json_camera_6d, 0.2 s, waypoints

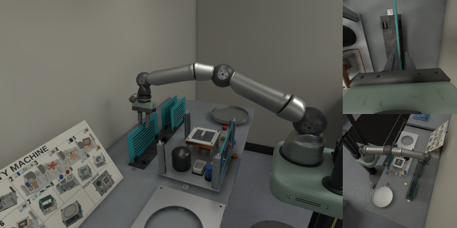R -138 55 1087, -5 96 27, -91 -15 39, 28. Base. Camera 671, -5 -89 -44
{"arm": {"position": [-0.138, 0.055, 1.087], "rotation": [-0.419, 0.225, -0.880, -0.907, -0.152, 0.393], "gripper": 0.028}, "base": [0.000, 0.000, 0.000]}

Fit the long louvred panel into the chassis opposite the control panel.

{"arm": {"position": [-0.138, 0.047, 1.083], "rotation": [-0.421, 0.234, -0.876, -0.906, -0.150, 0.395], "gripper": 0.000}, "base": [0.000, 0.000, 0.000]}
